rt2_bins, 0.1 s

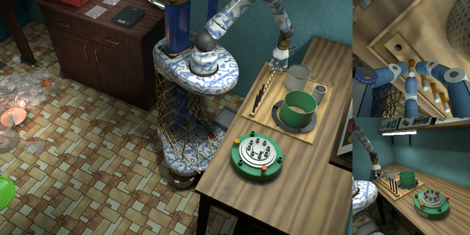R 238 415 68, 0 1 -100, 68 -74 0, 15, tips 0 -15 147, 13 8 146, -14 8 146. Base. Camera 1014 -939 1340, -51 40 -76, 62 78 0

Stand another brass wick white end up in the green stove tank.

0 128 128 127 128 128 128 242 128 130 128 127 127 128 129 127 128 128 128 128
